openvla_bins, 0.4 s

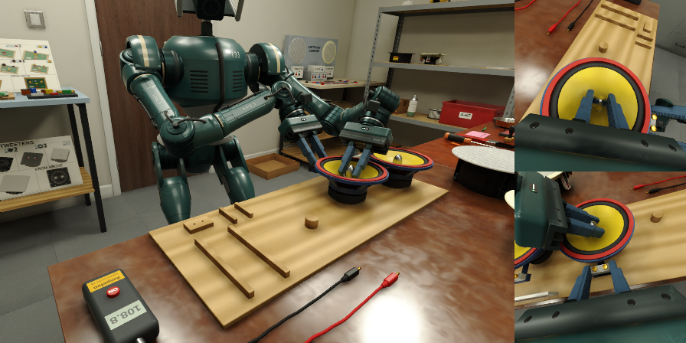R 157 -34 784, 44 86 -27, -78 21 -60, 33. L 217 0 711, -48 85 -23, -75 -25 61, 25. Base. Camera 332, 4 -93 -37

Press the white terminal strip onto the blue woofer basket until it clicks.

128 132 129 128 128 128 53 128 128 128 128 128 128 35 128 128 128
